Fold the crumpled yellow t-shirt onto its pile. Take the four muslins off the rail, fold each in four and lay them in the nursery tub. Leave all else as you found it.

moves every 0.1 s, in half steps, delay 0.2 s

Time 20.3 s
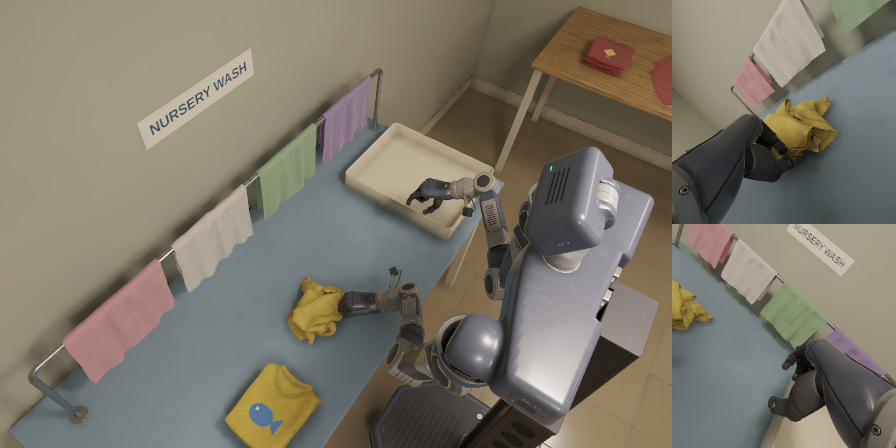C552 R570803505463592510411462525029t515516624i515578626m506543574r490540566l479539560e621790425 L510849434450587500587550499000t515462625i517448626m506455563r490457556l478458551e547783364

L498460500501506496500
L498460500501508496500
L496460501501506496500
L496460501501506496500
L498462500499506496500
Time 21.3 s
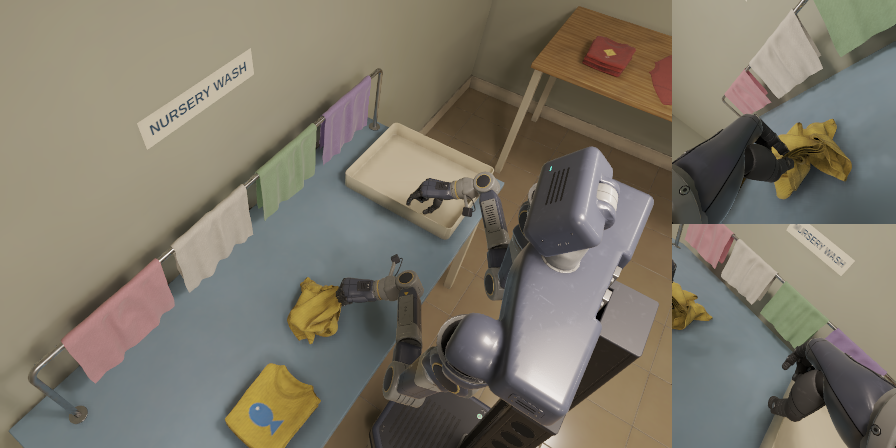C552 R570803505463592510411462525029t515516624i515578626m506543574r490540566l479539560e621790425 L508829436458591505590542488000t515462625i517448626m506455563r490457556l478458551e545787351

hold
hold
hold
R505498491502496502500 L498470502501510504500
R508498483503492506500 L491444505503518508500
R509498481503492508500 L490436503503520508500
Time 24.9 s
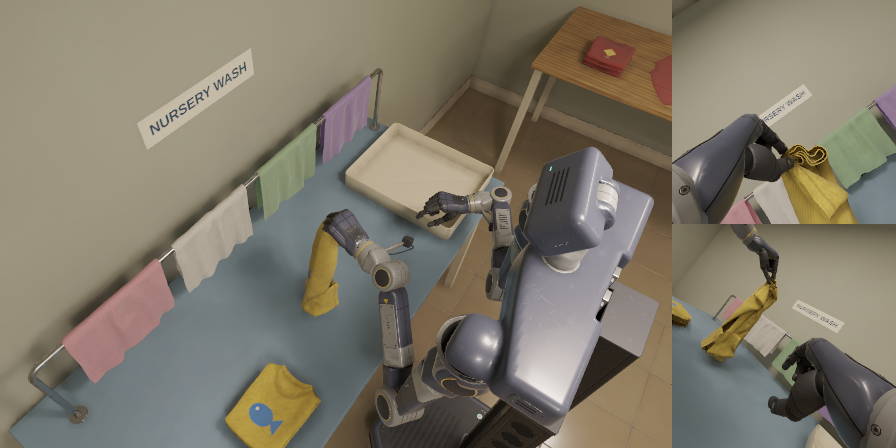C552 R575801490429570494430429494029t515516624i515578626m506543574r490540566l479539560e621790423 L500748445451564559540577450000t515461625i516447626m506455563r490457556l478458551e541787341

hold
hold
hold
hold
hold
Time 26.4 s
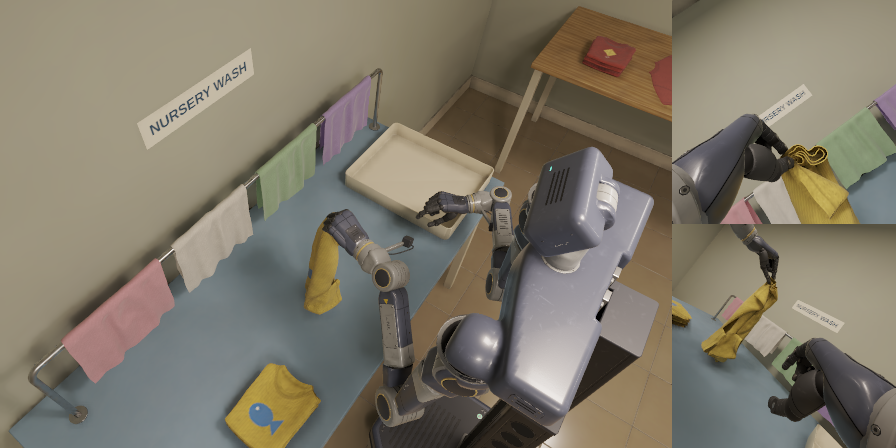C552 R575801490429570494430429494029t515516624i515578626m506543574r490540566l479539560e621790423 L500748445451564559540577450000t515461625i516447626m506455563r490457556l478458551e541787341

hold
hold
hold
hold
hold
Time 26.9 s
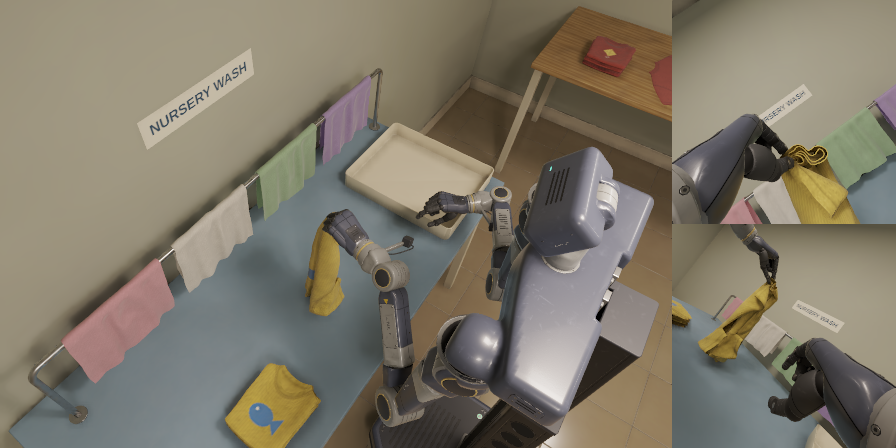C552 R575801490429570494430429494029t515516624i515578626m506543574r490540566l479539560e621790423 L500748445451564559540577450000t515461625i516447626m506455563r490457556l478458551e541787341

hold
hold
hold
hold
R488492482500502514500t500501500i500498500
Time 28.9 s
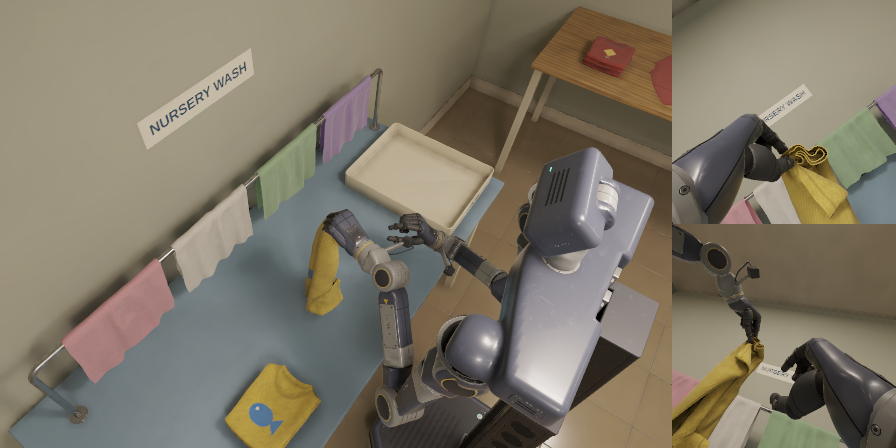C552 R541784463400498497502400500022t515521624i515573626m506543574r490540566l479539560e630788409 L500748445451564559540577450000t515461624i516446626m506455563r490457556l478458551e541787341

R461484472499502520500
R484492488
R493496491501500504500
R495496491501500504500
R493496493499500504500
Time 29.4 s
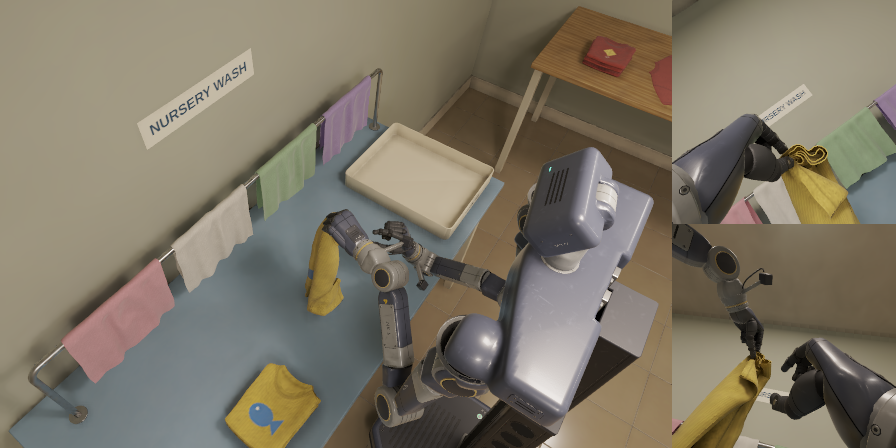C552 R530779455402479499521402500022t515521624i515573626m506543574r491540566l479539560e629789416 L500748445451564559540577450000t515461624i516446626m506455563r490457556l478458551e541787341

R491494495499500504500
R491496493501500504500
R493496493501502504500
R493496493499502504500
R493494493499500506500
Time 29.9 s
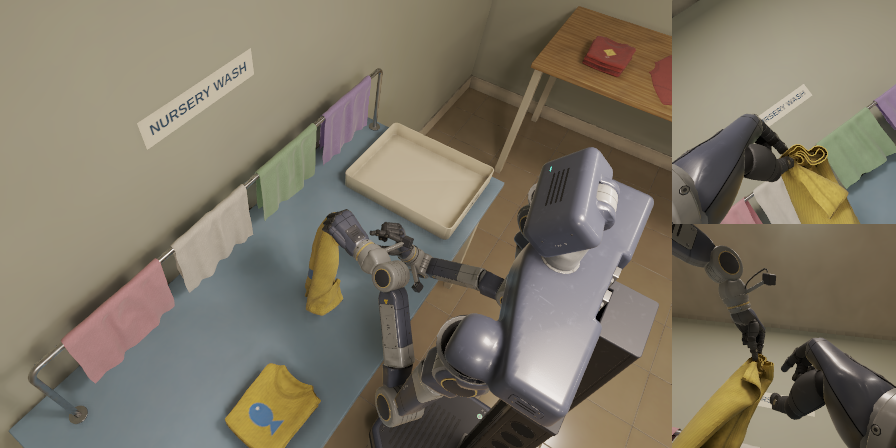C552 R527778454403475499525403500022t515521624i515573626m506543574r491540566l479539560e628789418 L500748445451564559540577450000t515461624i516446626m506455563r490457556l478458551e541787341

R493494493
R493496493501500504500
R493496493501500504500
R493496493499500504500e489500507
R491494493499500504500e484500500 Li511546468
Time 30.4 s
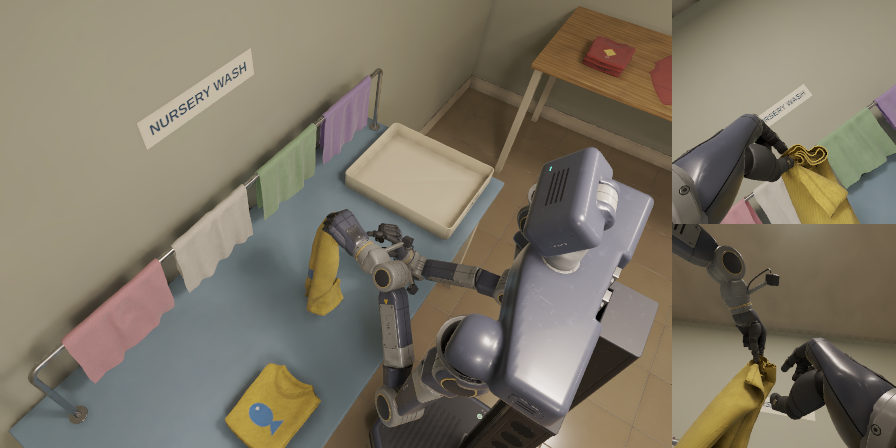C552 R525777452404471500529404499022t515521624i515573626m506543574r491540566l479539560e626790422 L500748445451564559540577450000t515460624i516446626m506455563r490457556l478458551e541787341

R487494490501500506500e478500497
R486492488501500508500e473500494
R484494486499500508500e471500492 Li511546468
R486494486499502506500e477498495
R488494488499502506500
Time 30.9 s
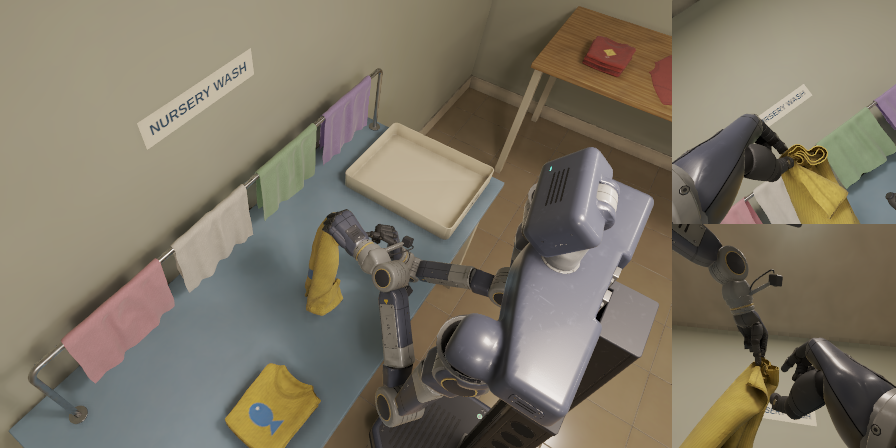C552 R522776450406466500534406499022t515521624i515573626m506543574r491540566l479539560e621790421 L500748445451564559540577450000t515460624i516446626m506455563r490457556l478458551e541787341

R487494490499500506500
R487494490499500506500
R487494490501500506500
R487492490501500506500
R487492490499500506500
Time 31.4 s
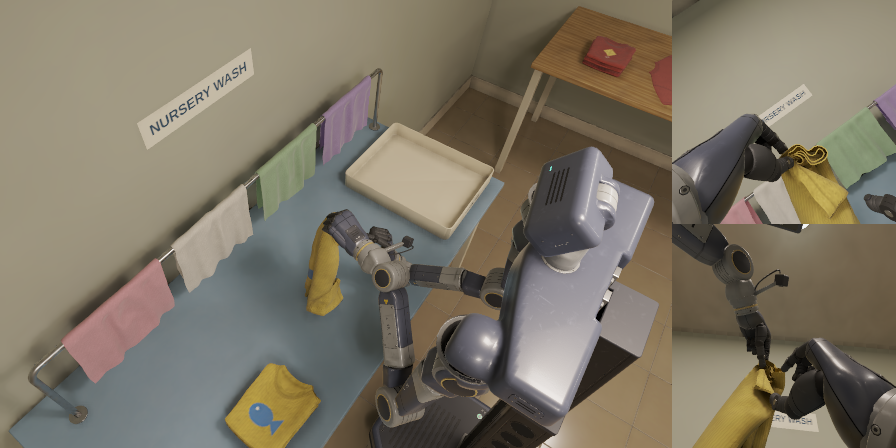C552 R518774448408461501539408500022t515521624i515573626m506543574r491540566l479539560e615789421 L500748445451564559540577450000t515460624i516446626m506455563r490457556l478458551e541787341

R491494491499500504500
R499498496
hold
hold
hold
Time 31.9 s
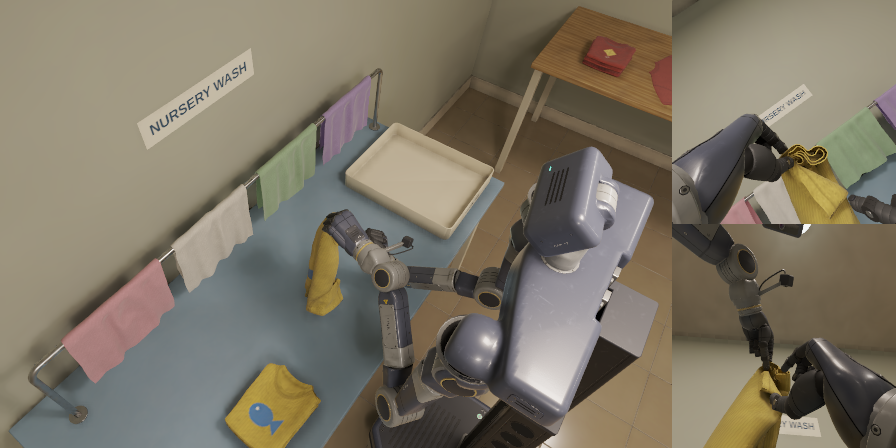C552 R515773446409458501542409500022t515521624i515573626m506543574r491540566l479539560e612789421 L500748445451564559540577450000t515460624i516446626m506455563r490457556l478458551e541787341

hold
hold
R504500499
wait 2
R492494499
R482490500
R478488499
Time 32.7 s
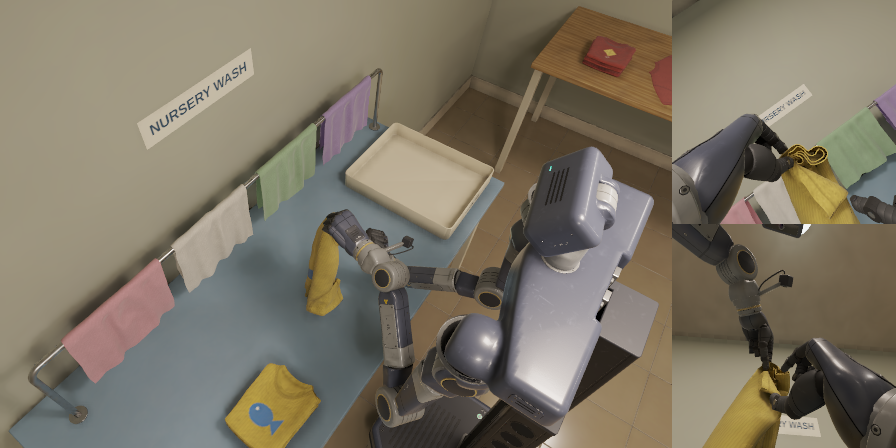C552 R515773446409458501542409500022t515521624i515573626m506543574r491540566l479539560e612789421 L500748445451564559540577450000t515460624i516446626m506455563r490457556l478458551e541787341

R480490499e475496492
R480490499e473496490
R480490497e475496494
R480488499e476494497
R482490498e478494497
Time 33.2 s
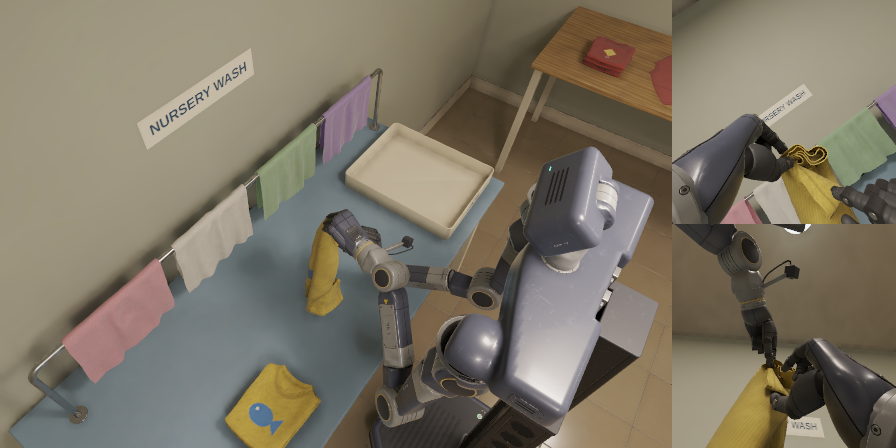C552 R509770446410457501543410500022t515521624i515573626m506543574r491540566l479539560e606788419 L500748445451564559540577450000t515460624i516446626m506455563r490457556l478458551e541787341

R490494499e484496498
Li511546468
hold
hold
hold
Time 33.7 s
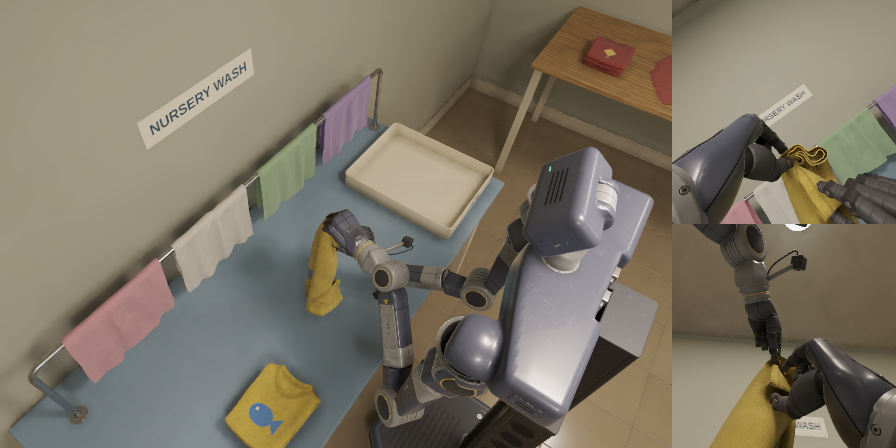C552 R505769446409458501542409500022t515521624i515573626m506543574r491540566l479539560e603787419 L500748445451564559540577450000t515460624i516446626m506455563r490457556l478458551e541787341

R502498498t500504500i500495500
hold
Rt500504500i500494500
Rt500504500i500494500
Ri500494500
Rt500503500i500494500
Rt500504500i500494500
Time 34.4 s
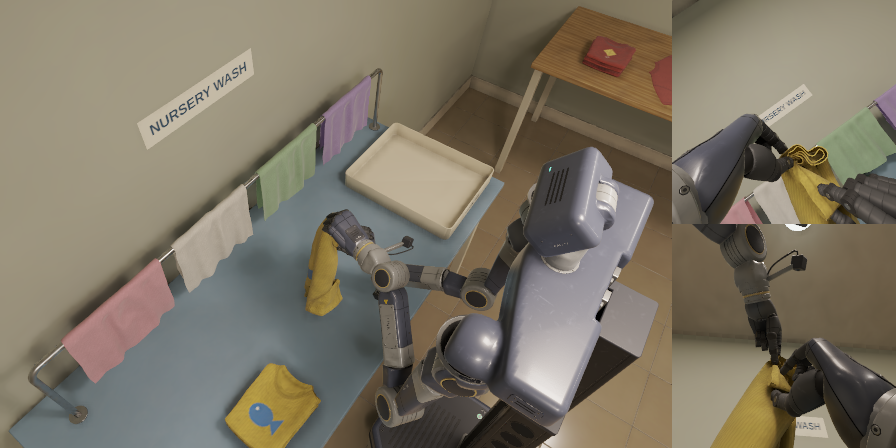C552 R505769446409458501542409500013t515526624i515565626m506543574r491540566l479539560e603787419 L500748445451564559540577450000t515460624i516446626m506455563r490457556l478458551e541787341

Rt500504500i501494500
Rt500504500i501494500
Rt500504500i501494500
Rt500504500i501494499
Rt500504500i501493499
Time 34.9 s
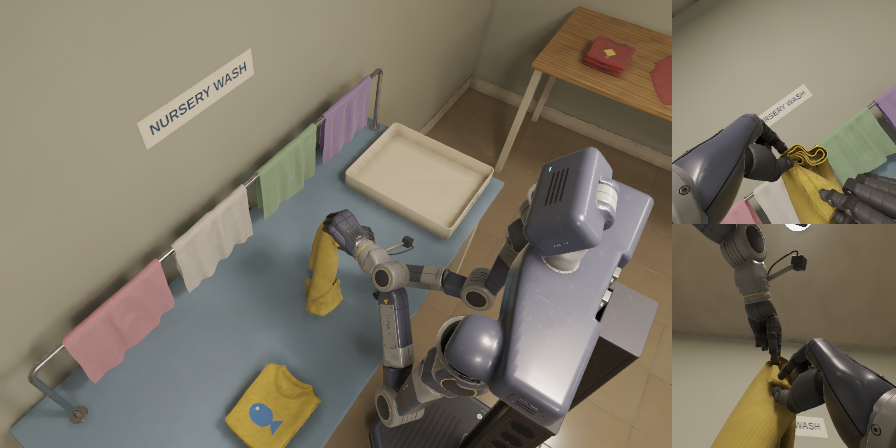C552 R505769446409458501542409500003t515532624i516556626m506543574r491540566l479539560e603787419 L500748445451564559540577450000t515460624i516446626m506455563r490457556l478458551e541787341

Rt500504500
Rt500504500i500496499
Rt500505500
Rt500506500
Rt500507500i501496499
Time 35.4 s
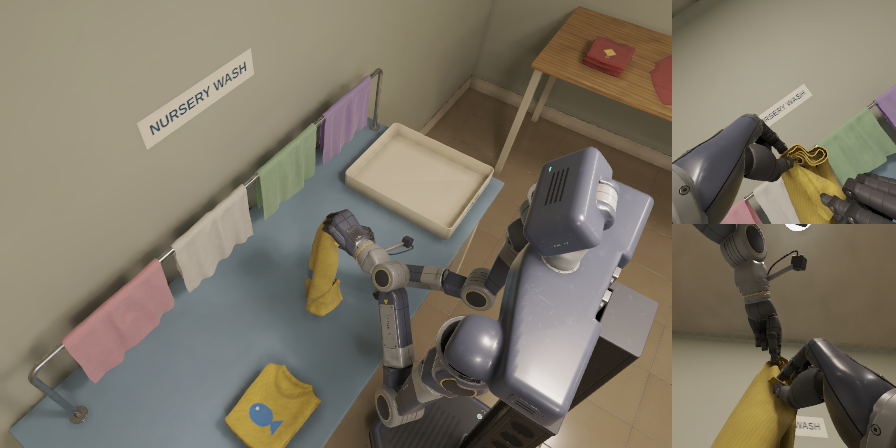C552 R505769446409458501542409500000t515536625i517551626m506543574r491540566l479539560e603787419 L500748445451564559540577450000t515460624i516446626m506455563r490457556l478458551e541787341

Rt500506499i500498499
Rt502521492i504481492m500500498r500500499l500500498
Rt504536481i507465480m500500497r500500497
Rt507547471i510456469m500500497l501500497
R502496500t507546471i510457469m500500497r500500497e493498493
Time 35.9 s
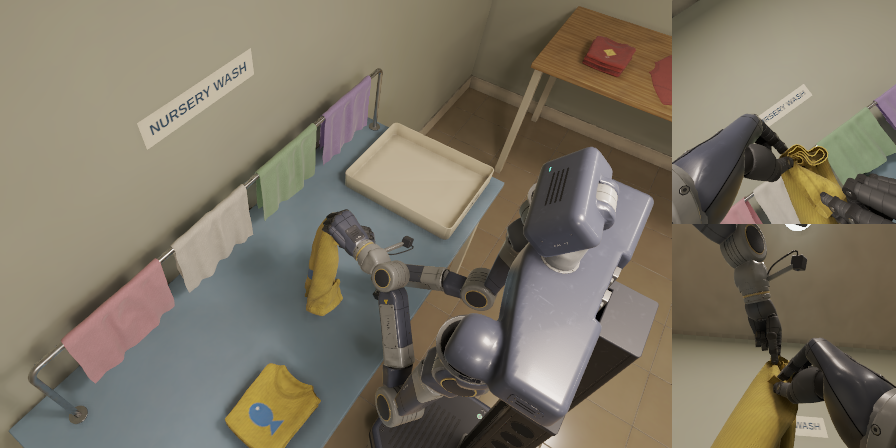C552 R505769446409458501542409500000t515538625i517551626m506543573r491540565l479539559e603787419 L500748445451564559540577450000t515460624i516446626m506455563r490457556l478458551e541787341

Rm500500497r500500497l501501497e491498491
Rm500500497
R502498498m500500497r499500497l500500498 Li511546468
Rm500500497r499500497l500500498e493496493
R502498498m500500497l500500498
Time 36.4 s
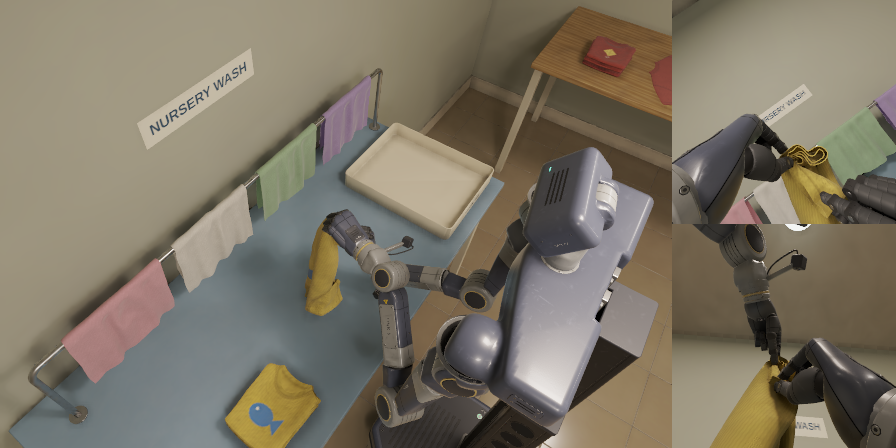C552 R505768446409458501542409500000t515540625i517551625m506544568r491540561l479540555e602787418 L500748445451564559540577450000t515460624i516446626m506455563r490457556l478458551e541787341

R502496498m500500497r500501498l500501498
Rl500501498e493498493
Rm500501498r500501499
Rr500501499l500501499
R502496498m500501499r500501499e493498493
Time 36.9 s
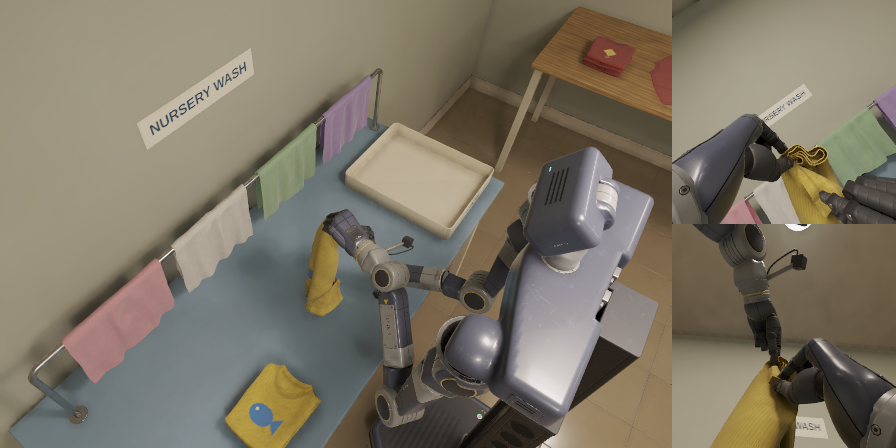C552 R505768446409458501542409500000t515540625i517551625m506544564r490541557l478541552e601786416 L500748445451564559540577450000t515460624i516446626m506455563r490457556l478458551e541787341

Rr500501499e491496491
Rr500502499
hold
hold
hold
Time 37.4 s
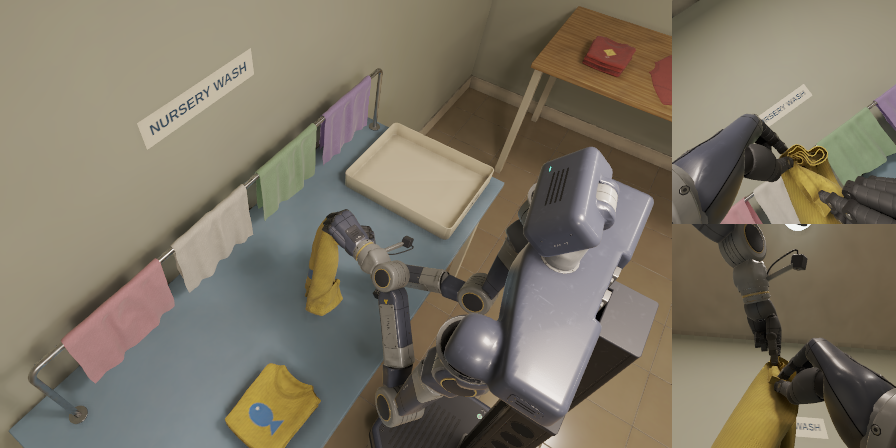C552 R505768446409458501542409500000t515540625i517551625m506545563r490543556l478542551e600786414 L500748445451564559540577450000t515460624i516446626m506455563r490457556l478458551e541787341

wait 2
L503490494496498497500t506462479i509541475m500500499
L501482492493498495500t504469485i507534482m500499499r499499499l500499499
L501480492493500493500t503477490i505527488
L501482490493500493500t502482494i504521492
L503480490491500495500t502485495i503517494
L505478491491502495500t501486496i502514495l500501500
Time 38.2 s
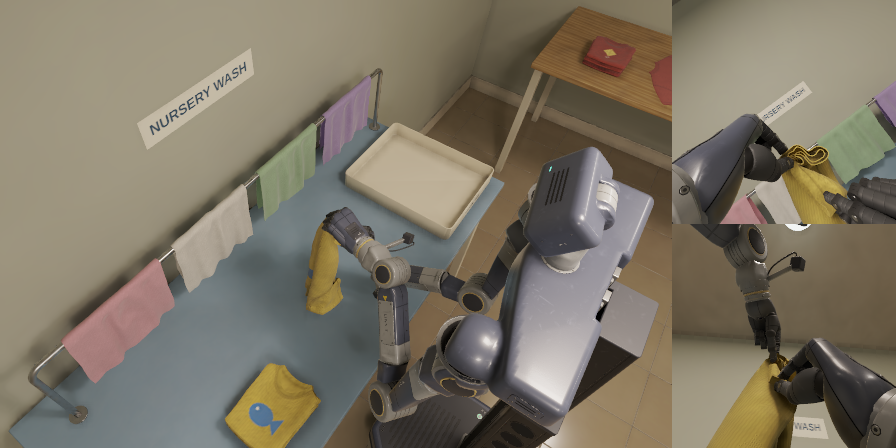C552 R505768446409458501542409500000t515540625i517551625m506545563r490543556l478542551e600786414 L499745443454569556544573447000t515462625i516447626m506454562r490456555l478457550e534784345

L503480490493500493500t501487496i502512496r500501500
L501480490493500493500t501488496i502511496m500501501r500501501l501501501
L501480492493500495500t501489497i502510497m500501502
L503480492493500495500i501509497m500501502r500500502l501500502
Ri510457469 L503480490491500493500m500500502r500501502
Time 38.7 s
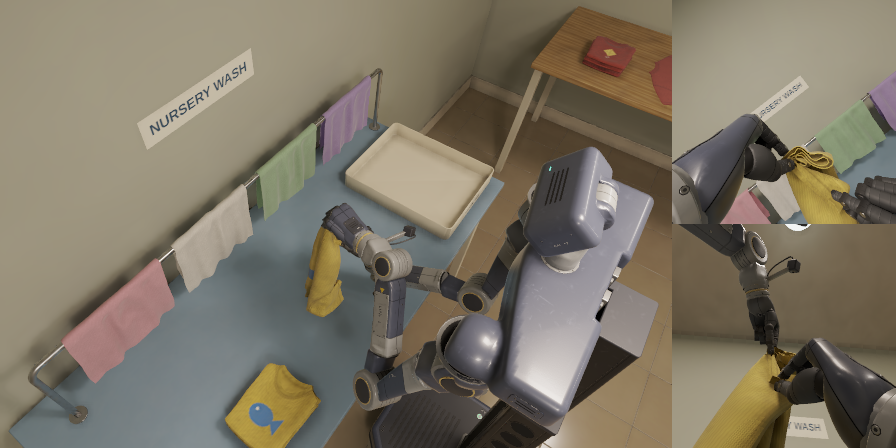C552 R505768446409458501542409500000t515540625i517551625m506545563r490543556l478542551e600786414 L500741440458576550548565441000t515464626i517449625m506455563r490457556l478458551e525779350

L501478490491500493500m500500502r500501502l501501502
L503478490493500495500i501507498m500500502
Rt507544472 L503478490493500495500r500500501
L501478490493500493500m500501502r500500501l500500501e469470520
L501480490493500493500t501488497e471470518
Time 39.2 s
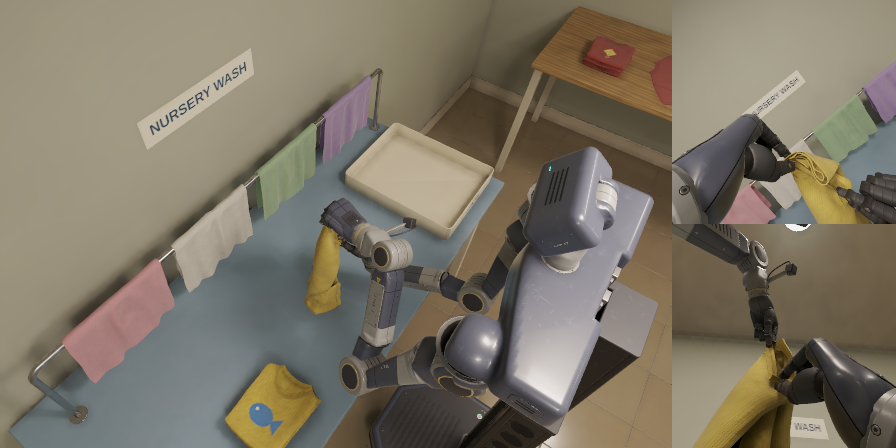C552 R505767446410457501543410500000t515540625i517551625m506545563r490543556l478542551e600786414 L500736438463582544552558437000t515465626i517450625m506455566r490458559l479459553e518772357

L503484492
Lr500500501
Li501506498l501500501
Rt509538475
hold
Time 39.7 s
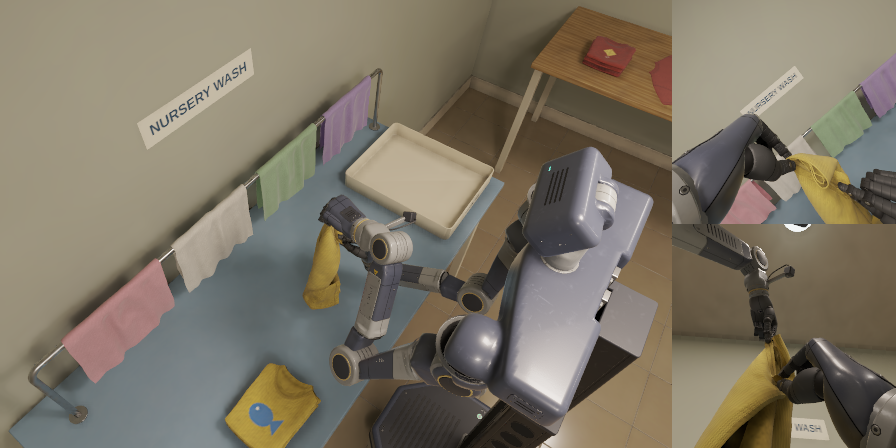C552 R505767446410457501543410500000t511547622i517554626m506545563r490543556l478542551e600786414 L500733437466585541554553434000t515465626i517450625m506456567r490458560l478459554e514769359

Rt511535477
hold
hold
hold
hold
